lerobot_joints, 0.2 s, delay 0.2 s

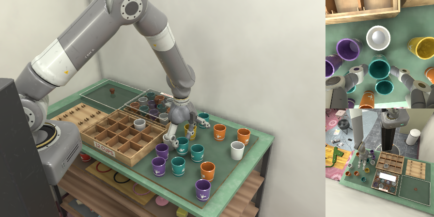R joints 64 45 22 108 -40 37 3, 426 -369 91, 1 -1 -100, 83 -56 1, 48, tips 0 -38 176, 30 126 155, 0 33 178, -30 127 155. Torso joints 848. Base. Camera -530 -535 835, 83 21 -52, 22 -98 -5
{"j1.pos": 63.5, "j2.pos": 45.1, "j3.pos": 22.4, "j4.pos": 108.3, "j5.pos": -40.0, "j6.pos": 37.0, "j7.pos": 3.4, "grip.pos": 31, "thumb_x.pos": 0.0, "thumb_y.pos": -38.0, "thumb_z.pos": 175.8, "index_x.pos": 30.3, "index_y.pos": 126.1, "index_z.pos": 155.4, "middle_x.pos": 0.0, "middle_y.pos": 33.2, "middle_z.pos": 178.1, "ring_x.pos": -30.3, "ring_y.pos": 126.6, "ring_z.pos": 155.0, "t1.pos": 847.5, "forward.pos": 0.0, "left.pos": 0.0, "turn_left.pos": 0.0}

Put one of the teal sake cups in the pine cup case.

{"j1.pos": 64.4, "j2.pos": 37.6, "j3.pos": 25.0, "j4.pos": 109.5, "j5.pos": -35.9, "j6.pos": 44.0, "j7.pos": 2.5, "grip.pos": 22, "thumb_x.pos": 0.0, "thumb_y.pos": -31.2, "thumb_z.pos": 174.0, "index_x.pos": 30.3, "index_y.pos": 126.2, "index_z.pos": 155.3, "middle_x.pos": 0.0, "middle_y.pos": 21.1, "middle_z.pos": 175.3, "ring_x.pos": -30.3, "ring_y.pos": 126.7, "ring_z.pos": 154.9, "t1.pos": 847.5, "forward.pos": -0.1, "left.pos": 0.0, "turn_left.pos": 0.0}
